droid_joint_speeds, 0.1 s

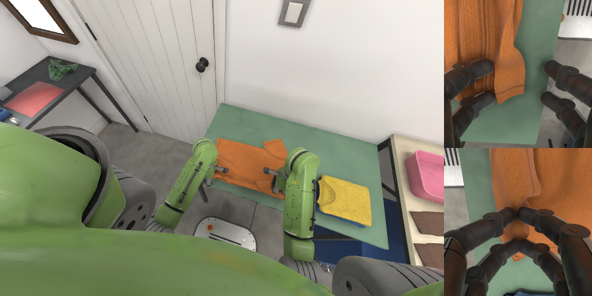R joints -10 -33 48 96 122 145 131, 364 -149 855, 0 0 -100, 100 1 0, 0, tips 19 -9 147, 18 6 148, -18 6 147, -18 -3 148. L joints -8 -44 54 88 42 -123 51, 336 162 802, 0 0 -100, -100 -1 0, 47, tips 18 32 147, 18 -31 147, -18 -32 147, -18 33 147. Torso joints 735. Base. Camera 94 20 1564, 47 15 -87, 30 -95 0

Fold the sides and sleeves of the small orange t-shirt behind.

[0.00, 0.00, 0.00, 0.00, 0.00, 0.00, 0.00, 1.00, 0.000, 0.000, 0.000, 0.000, 0.000, 0.000, 0.000, 0.000, 0.000, 0.000, 0.000, 0.000, 0.01, 0.06, 0.02, -0.06, 0.02, -0.03, 0.01, 0.56, 0.000, 0.000, 0.000, 0.000, -0.010, 0.002, 0.000, -0.013, -0.001, 0.000, 0.000, 0.000, 0.000, 0.000, 0.000, 0.00]
